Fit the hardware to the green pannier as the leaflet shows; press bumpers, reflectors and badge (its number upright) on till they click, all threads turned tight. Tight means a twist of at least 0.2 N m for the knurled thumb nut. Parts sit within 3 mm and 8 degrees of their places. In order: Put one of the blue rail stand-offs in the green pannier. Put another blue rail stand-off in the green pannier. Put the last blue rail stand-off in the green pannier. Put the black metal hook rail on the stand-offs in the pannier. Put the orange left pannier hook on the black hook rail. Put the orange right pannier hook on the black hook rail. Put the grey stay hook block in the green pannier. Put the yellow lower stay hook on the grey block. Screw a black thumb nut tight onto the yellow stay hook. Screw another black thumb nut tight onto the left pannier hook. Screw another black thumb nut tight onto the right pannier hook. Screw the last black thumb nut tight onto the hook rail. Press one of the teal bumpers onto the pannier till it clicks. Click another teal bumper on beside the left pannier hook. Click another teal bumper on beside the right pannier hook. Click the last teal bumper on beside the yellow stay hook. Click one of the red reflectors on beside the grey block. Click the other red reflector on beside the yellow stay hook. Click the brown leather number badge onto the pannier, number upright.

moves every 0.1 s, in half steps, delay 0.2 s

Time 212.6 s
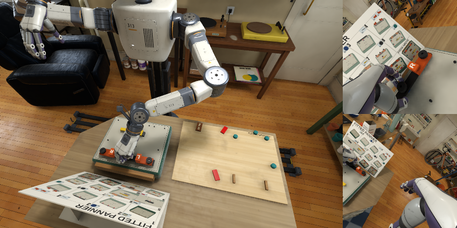C551 R383580398500600500479500402096t515488623i521606624m504606625r487607622l472604602e327571465 L447666329500600499560500580033t515475624i523430626m505425626r490457556l478458551e540605375

L488498460i500499500r500500501l500500501
L519498459i501496501m501500500r500502504l500502504
L541500463m500499500r500501503l500501503
L550500468t495498500
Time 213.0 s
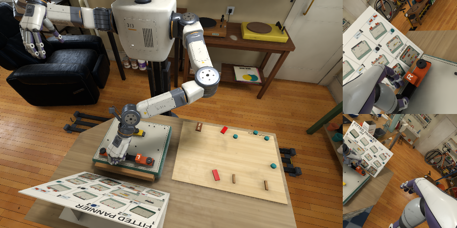C551 R382580399500600500479500402096t515488623i521606624m504606625r487607622l472604602e327571465 L443666324500600500561500579030t520477625i523433625m506432625r490458557l478459552e535605374

L554502491t491495500r500500502l500500502
L546502522t490490499
L512502542r500500502e529498508
L479498540t499500500r500500502l501500502e498498499
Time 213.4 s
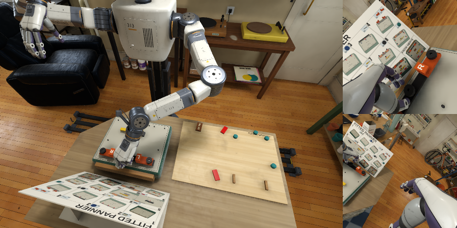C551 R383580398500600500479500402096t515488623i521606624m504606625r487607622l472604602e327571465 L452666323500600500560500580030t515476625i524431625m506431625r490458561l478460555e542605376

L456498540t501501500e477500494
L449500538i500507499r500500502
L452500508i500509499l500501501
L459502477i500503500m501507499
